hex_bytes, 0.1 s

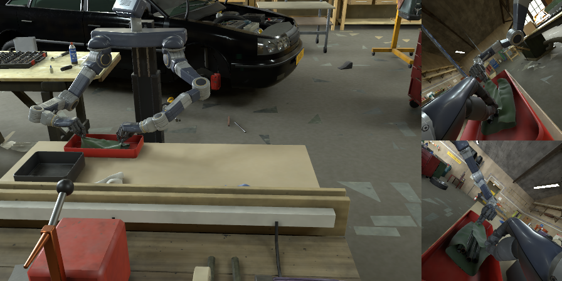R -638 835 1850, 54 84 -5, 83 -55 -9, 0, tips 15 43 124, 23 49 125, 7 51 126, -10 43 56, -22 42 51. L -453 869 1868, -55 83 5, 83 56 -7, 0, tips 10 -40 125, 20 -44 123, 6 -49 126, -9 -40 58, -21 -40 52. Base. Camera 1744, 0 43 90, 100 1 0

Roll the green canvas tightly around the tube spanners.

800800800800800800FFF8008008008008008008008008008008008008008008007E97EF7E28127DE7F5FF78008008008008008008008008007F47FD7FD800800800800800800
